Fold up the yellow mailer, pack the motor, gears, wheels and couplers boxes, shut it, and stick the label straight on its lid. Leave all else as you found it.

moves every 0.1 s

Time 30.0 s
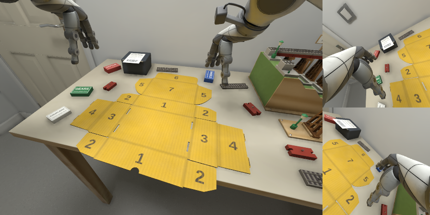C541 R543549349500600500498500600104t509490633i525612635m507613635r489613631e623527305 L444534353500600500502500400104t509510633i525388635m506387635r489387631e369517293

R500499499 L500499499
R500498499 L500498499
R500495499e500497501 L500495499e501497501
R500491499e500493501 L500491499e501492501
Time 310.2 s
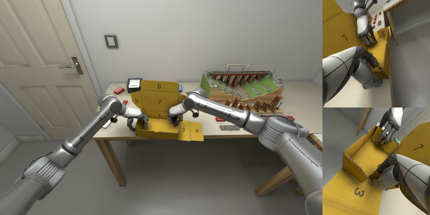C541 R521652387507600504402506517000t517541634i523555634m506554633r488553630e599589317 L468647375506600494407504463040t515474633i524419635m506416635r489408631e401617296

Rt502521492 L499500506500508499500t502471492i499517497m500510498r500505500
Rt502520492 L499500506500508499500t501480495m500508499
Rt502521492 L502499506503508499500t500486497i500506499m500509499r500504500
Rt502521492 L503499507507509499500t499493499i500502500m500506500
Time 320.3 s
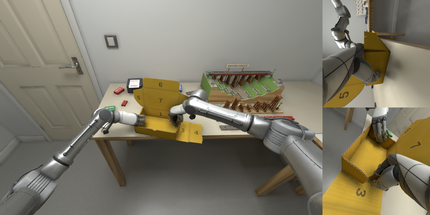C541 R522651386509600502407507537003t516538635i523557635m507556633r488556631e602590315 L467649392533563570407512534005t517458632i525437635m507436634r489435631e396622287

R501488499500497500500t499494499i501508500m500510501r500504498 Lt500492497
R502476499499495500500t498490499i501512501m500515501r500513500 Lt500492497
R503464500499493500500t499495500i501509501m500509502r501512501 Lt500492498
R502463499500496501500t500501500i501502500m500502501r501507501 Lt500492498
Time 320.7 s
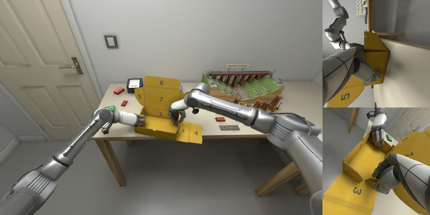C541 R523643386509600502405507531020t515531634i524566635m507568634r488564630e604584317 L467649392533563570407511534005t517458632i525437635m507436634r489435631e396622286

R500472497501502502500t500501500i500502500m500501501r500504501 Lt500492497
R499482495501509503500t499496500i500506500m500505500r500506500 Lt500491497
R499491494502515503500t499491500i500510500m500509500r500509500 Lt500491497
R498495493503518503500t498489500i500511500m500511500r500511500 Lt500491497
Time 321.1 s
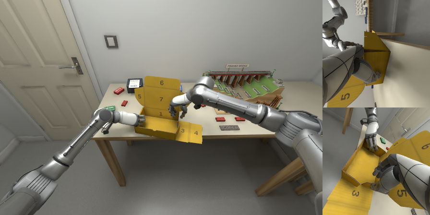C541 R523632384506600504408504538025t515530634i524571635m507571635r489572631e608583315 L467649392533563570406511534005t517458632i525437635m507436634r489435631e396622287

R498496493503518504500t498489500i500511500m500511500r500511500 Lt500491497
R497496493503518504500t498489500i500511500m500511500r500511500 Lt500491497
R497496492503518503500t498489500i500511500m500511500r500511500 Lt500491497
R497496492503518503500t498489500i500511500m500511500r500512500 Lt500491497
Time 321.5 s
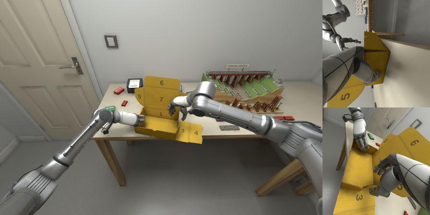C541 R522630381502600507422497562052t513516634i524585635m507585635r489585631e611589310 L467649392533563570406511534005t517458632i525437635m507436634r489435631e396622287

R497496493503518504500t498489499i500511500m500512500r500512500 Lt500491497
R497496493503518504500t498489499i500511500m500512500r500511500 Lt500491497
R497496493503518503500t498488499i500511500m500511500r500511500 Lt500491497
R497497492503518503500t498488500i500511500m500511500r500511500 Lt500491497
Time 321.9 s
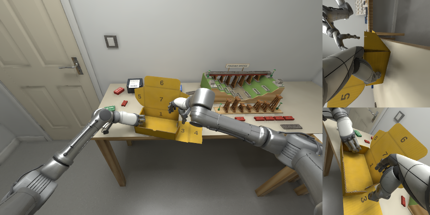C541 R520627378498599512443489581080t511503634i525599635m507600635r489600631e609598306 L467649392533563571406511534005t517458632i525437635m507436634r489435631e396622287

R497497492503518503500t498489500i500511500m500511500r500511500 Lt500491497
R496499493503518503500m500508500r500508500 Lt500491497
R496502494503518503500i500504500e485518497 Lt500491497
R496504494503518503500t500499500 Lt500491497
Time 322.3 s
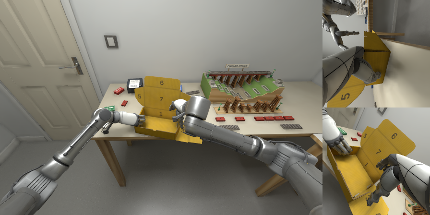C541 R519626375497598517468483593104t509491633i525612635m507612635r489613632e604606303 L467649392533563571406511534005t517458632i525437635m507436634r489435631e396622287

R497504494503518503500 Lt500491497
R496503495503518503500 Lt500491497
R496503496502518503500 Lt500491497
R496504497502518502500 Lt500491497
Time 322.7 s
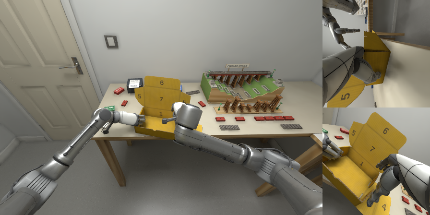C541 R518627372497597523500477597104t509490633i525611635m507612635r489613631e595615302 L467649392533563571406511534005t517458632i525437635m507436634r489435631e396622287

R496503498503518502500e476512501 Lt500491497
R496503498503518503500e476510501 Lt500491497
R497502499503518503500e475510501 Lt500492497
R498502500502514502500 Lt500492497
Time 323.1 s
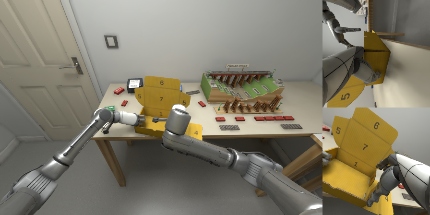C541 R517628372499596528528473592104t509490633i525611635m507612635r489613631e585620302 L467649392533563571406511534005t517458632i525437635m507436634r489435631e396622287

Lt500491497
Lt500491497
R500500500 Lt500492497
Lt500492497
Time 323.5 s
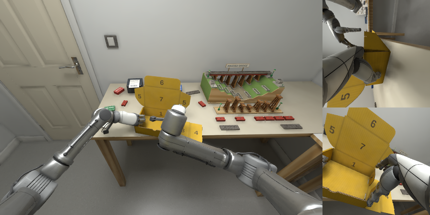C541 R516628372500596529533473590104t509490633i525611635m507612635r489613631e582621302 L467649392533563571406511534005t517458632i525437635m507436634r489435631e396622287

R500506500 Lt500492497
R500515500500501500500 Lt500491497
R501521500 Lt500492497
R500522499500501500500 Lt500492497
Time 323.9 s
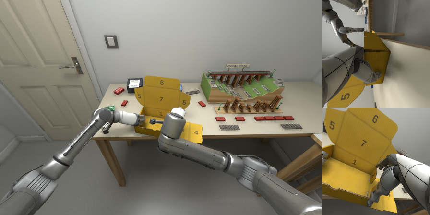C541 R516633372501596529534473590104t509490633i525611635m507612635r489613631e583623299 L467649392533563570406511534005t517458632i525437635m507436634r489435631e396622287

R500519499e502504494 Lt500492497
R500515500500501500500e502502496 Lt500491497
R501510500t500503501i501500500m500499500r500499500 Lt500492497
Rt500508502i500498501m500498500r500494500 Lt500492497
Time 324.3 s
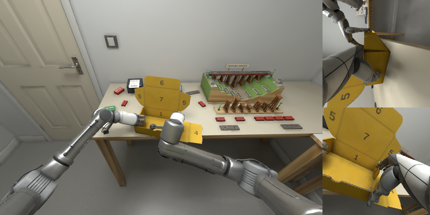C541 R516640371501596529535473590104t509489633i525610635m507612635r489613631e583624297 L467649392533563571406511534005t517458632i525437635m507436634r489435631e396622287

Rt500509503i500497501 Lt500492497
R500501501499500500500t500509502i500497501m500497500r500495500 Lt500491497
Rt500509502i500496501m500496500r500497500 Lt500491497
Rt499509502i500496501 L501509501t500491497
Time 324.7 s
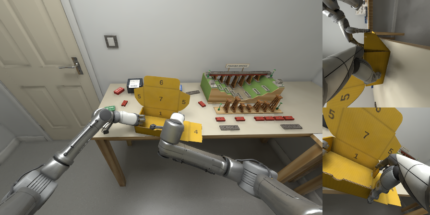C541 R516641371501596528535473590095t510497635i525606637m507609635r489607631e583625297 L467649392532563571406511533006t517458632i525437634m507436634r489435631e396622287

R501501501t499509502i500497501 Lt500491497
Rt499508501i500497500m500498500r500499500 Lt500491497
R500501501499501501500t499508500i500497500m500498500r500499500 Lt500491497
R500501501t499509500i500497500m500497500 Lt500491497
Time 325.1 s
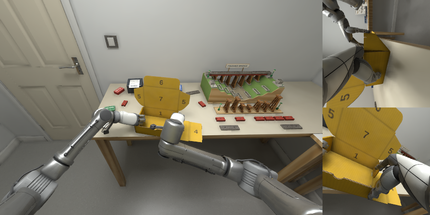C541 R517641371501596527536474590083t511503636i524599638m507606635r489605631e583625297 L467649392532563571406511533006t517459632i525437634m507436634r489435631e396622287

R500501501t499509501i500500499 Lt500491497
R501501501t499507501i500503499 Lt500491497
R501501501t499510501i500503499 Lt500491497
R500501501t499511500i500502499m500498500 Lt500491497
